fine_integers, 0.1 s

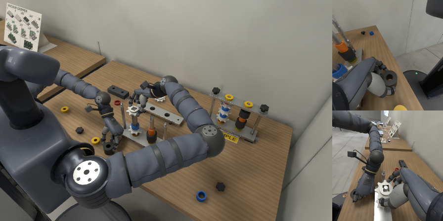R 438 17 190, -46 14 -88, 26 96 2, 34, tips 15 12 124, 15 78 125, 6 45 63, -10 43 56, -22 41 51. L 290 47 36, -48 -7 -87, -16 99 0, 31, tips 15 -15 124, 15 -78 125, 6 -44 74, -10 -40 66, -21 -39 60. Camera -29 -520 849, 58 44 -69, 64 -77 4
43814,1707,19007,-3453,-26244,-1103,3432,1463,1195,12440,1539,7760,12529,604,4493,6278,-994,4334,5573,-2178,4145,5073,29038,4679,3605,2101,-26258,482,3075,1500,-1507,12449,1495,-7805,12546,584,-4360,7376,-980,-3993,6610,-2102,-3889,5976

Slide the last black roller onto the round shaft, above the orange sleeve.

43835,1642,16268,-3397,-26255,-1078,1925,1557,2402,12340,1664,6611,12429,605,4498,6276,-1006,4361,5552,-2116,4070,5141,29064,4698,3437,2111,-26279,478,1278,1548,-2448,12349,1594,-6914,12444,584,-4360,7076,-980,-3993,6312,-2053,-3890,5671
